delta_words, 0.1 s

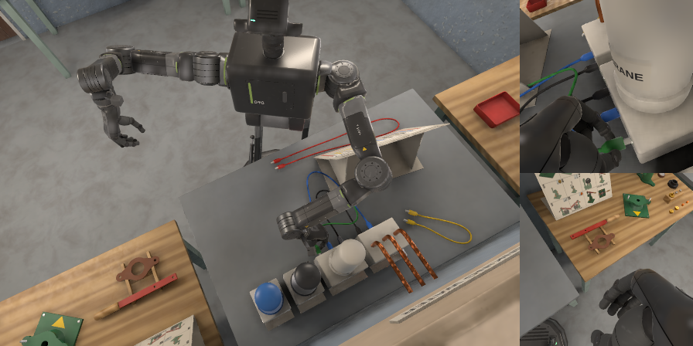R -455 886 549, 45 88 14, -52 39 -76, 28, tips 15 25 124, 21 69 125, 4 68 125, -12 69 122, -28 71 110. L 136 1204 241, 3 94 -35, -88 -14 -46, 4, tips 18 -34 124, 20 -59 126, 6 -45 63, -11 -43 55, -22 -42 50. Base. Camera 2089, -6 91 41, 100 6 0

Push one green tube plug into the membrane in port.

R near 1 open 1t500500500i500500500m500500500r500500500l500500500 L left 1 up 1 near 2 tipaway 0 close 4t503468485i503533482m500500499r500500500l500500500 B500500500
